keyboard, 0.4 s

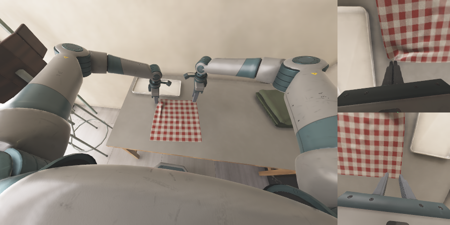R 179 622 506, 0 100 -1, 8 1 100, 38. L -92 669 510, -5 100 0, 3 0 -100, 2. Base. Head 8 58. Camera 694, 0 85 53, 100 0 0

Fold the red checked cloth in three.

R> d5 f3 w6 q2 L> x2
